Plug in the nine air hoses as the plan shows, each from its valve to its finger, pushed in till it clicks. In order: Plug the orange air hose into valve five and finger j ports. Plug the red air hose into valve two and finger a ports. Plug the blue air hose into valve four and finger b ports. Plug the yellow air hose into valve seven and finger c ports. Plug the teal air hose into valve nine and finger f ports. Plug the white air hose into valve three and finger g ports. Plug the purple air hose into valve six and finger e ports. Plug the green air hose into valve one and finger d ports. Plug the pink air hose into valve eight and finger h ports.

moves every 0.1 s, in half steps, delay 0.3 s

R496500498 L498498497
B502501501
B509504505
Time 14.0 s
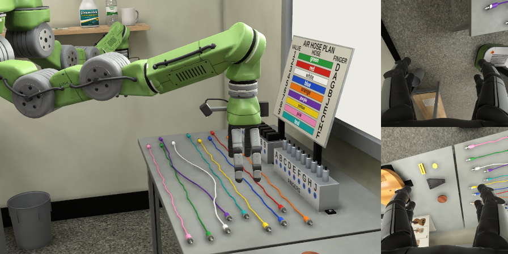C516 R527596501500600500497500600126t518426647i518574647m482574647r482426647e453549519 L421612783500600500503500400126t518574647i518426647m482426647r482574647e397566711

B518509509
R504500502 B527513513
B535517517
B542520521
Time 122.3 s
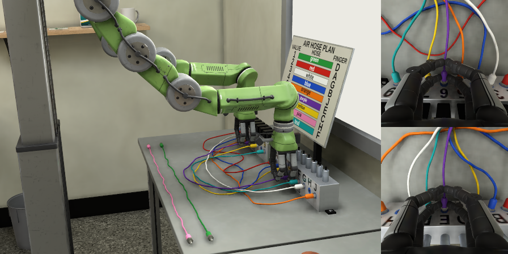C516 R566647606499600500478499598000t519494644i518505644m482511645r482488645e492574589 L546647694499600499478500597000t519507644i518494644m482488645r482511645e472567682

R528494505 L527494508
R525494505 L527494508
L521494505
R517494503 L518492505
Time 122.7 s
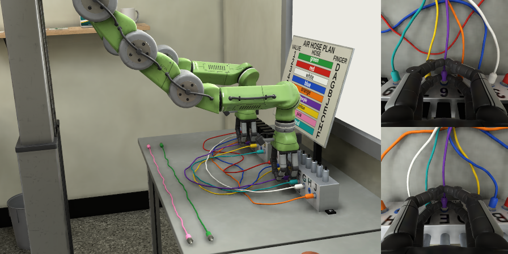C516 R567647606499600500478500598000t519494644i518505644m482511645r482488645e495572590 L546647695498600499478500597000t519507644i518494644m482488645r482511645e475565683

R513494501 L512494504
R508494502 L509496503
R504496499 L504496502
R503496501
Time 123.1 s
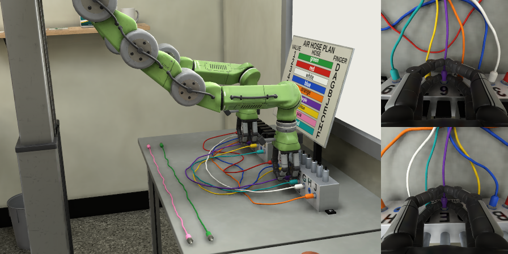C516 R568647606499600500478500598000t519494644i518505644m482511645r482488645e495571590 L547647695498600499478500597000t519507644i518494644m482488645r482511645e476564683

L504496502
hold
hold
R503496501t500515492i500477486m500471484r500529484 L503496501i500523486m500529484r500471484
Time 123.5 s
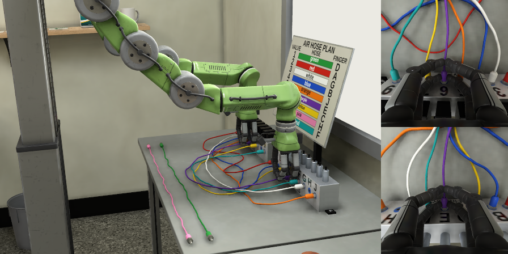C516 R568647606499600500478500598000t519494644i518505644m482511645r482488645e494573589 L547647695499600499478500597000t519507644i518494644m482488645r482511645e474566683

R500494500t500508496i500487493m500481491r500520491 L501496502t499492496i500514493m500520491r500481491
R499494498t500496501i500503500m500497498r500504498 L500494500t499504500i500498500m500504498r500497498
R497492499t500490502i500512503m500506501r500495501 L498492501t499510502i500489502m500495501r500506501
R496486498t499490502i500514503m500507501r500494501 L497486499t499511503i500487503m500494501r500507501
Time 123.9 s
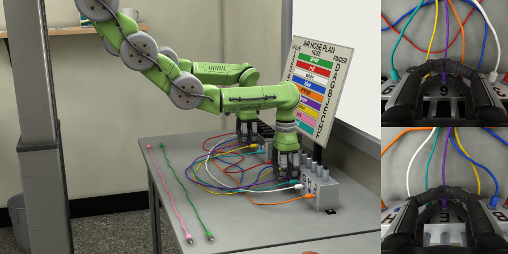C516 R568647606500600500478500597000t519494644i518505644m482511645r482488645e493573589 L547647695499600500478500598000t519507644i518494644m482488645r482511645e474566683

R494480499m500507501r500494501 L493480500t500509502m500494501r500506501
R488474496500502500500i500505501m500504501r500497501 L484474499500498500500t500503501i500495502m500497501r500503501
R480468492500506500500i500501500m500501500r500499500 L480468499500494500500i500499500m500499500
R471474479500520500500t501500500 L466474504500482500500
